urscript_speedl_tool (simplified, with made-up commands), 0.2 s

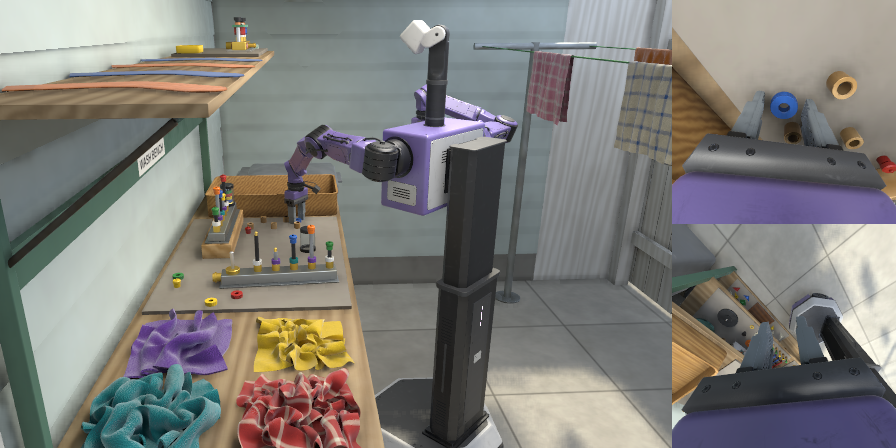R 361 476 2298, 0 100 0, 91 0 -42, 33. L -157 723 2101, 0 100 0, -53 0 -85, 50. Base. Camera 749, 0 33 94, 100 0 0

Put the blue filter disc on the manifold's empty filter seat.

right: speedl(in_tool([0.000, 0.000, 0.000, 0.00, 0.00, 0.00]), a=5)
right: rq_move(165)
left: speedl(in_tool([-0.001, 0.000, 0.005, 0.00, 0.00, 0.00]), a=5)
left: rq_move(119)
set_base([0.000, 0.000, 0.00])
